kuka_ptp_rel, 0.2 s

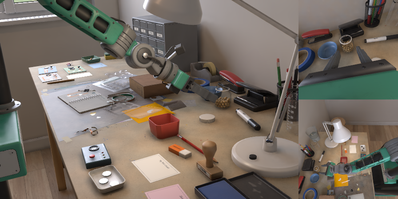R joints -104 45 18 72 18 -7 -165, -18 753 48, 11 81 -58, 99 -14 0, 57. Torso joints 454. Camera 866 204 403, -88 34 -33, 39 92 -7

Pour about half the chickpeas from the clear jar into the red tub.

PTP_REL {A1 0.57, A2 3.09, A3 -0.98, A4 -3.35, A5 -0.49, A6 1.07, A7 -0.75}
